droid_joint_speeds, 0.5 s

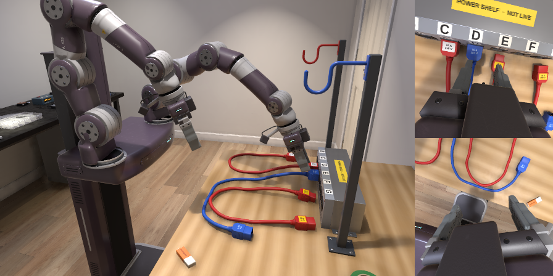R joints -6 -19 13 135 14 33 -34, 325 -130 235, 30 17 -94, 50 -87 1, 94. L joints -16 50 6 71 -14 30 27, 647 45 104, 43 0 -90, 1 -100 0, 44. Torso joints 633. Base. Camera 604 -839 540, -29 88 -37, 95 30 -3

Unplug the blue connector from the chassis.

[0.00, 0.00, 0.00, 0.00, 0.00, 0.00, 0.00, 0.00, 0.07, -0.02, 0.01, 0.03, 0.05, -0.03, -0.10, 0.53, 0.000, 0.000, 0.000, 0.000]
